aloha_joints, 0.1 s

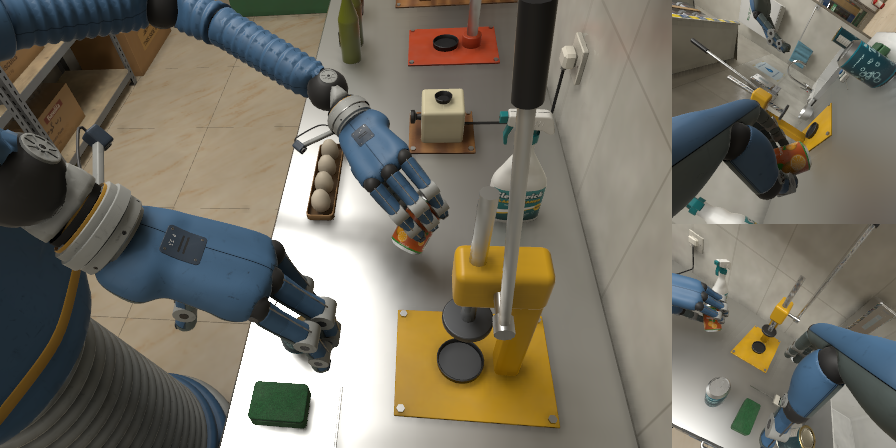R joints 153 -4 28 122 82 24 -64, 598 -47 1153, 0 0 -100, 100 0 0, 154, tips 26 -17 196, 37 167 199, 7 168 200, -22 168 194. L joints 59 58 102 86 -23 -21 -115, 797 285 968, 58 -29 -76, -24 83 -51, 59, tips 27 -32 198, 37 -117 200, 7 -118 199, -22 -115 193. Torso joints 385. Camera 800 -351 1709, -15 64 -76, 99 11 -11
[1.023, 1.012, 1.781, 1.496, -0.395, -0.367, -2.007, 0.39, 0.027, -0.032, 0.198, 0.037, -0.117, 0.200, 0.007, -0.118, 0.199, -0.022, -0.115, 0.193, 2.672, -0.078, 0.497, 2.127, 1.424, 0.414, -1.114, 1.00, 0.026, -0.017, 0.196, 0.037, 0.167, 0.199, 0.007, 0.168, 0.200, -0.022, 0.168, 0.194, 0.385]

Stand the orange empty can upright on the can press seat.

[0.962, 0.980, 1.850, 1.510, -0.434, -0.420, -2.187, 0.29, 0.027, -0.043, 0.196, 0.037, -0.111, 0.199, 0.007, -0.115, 0.198, -0.022, -0.114, 0.193, 2.672, -0.079, 0.498, 2.127, 1.424, 0.414, -1.114, 1.00, 0.026, -0.017, 0.196, 0.037, 0.167, 0.199, 0.007, 0.168, 0.200, -0.022, 0.168, 0.194, 0.385]
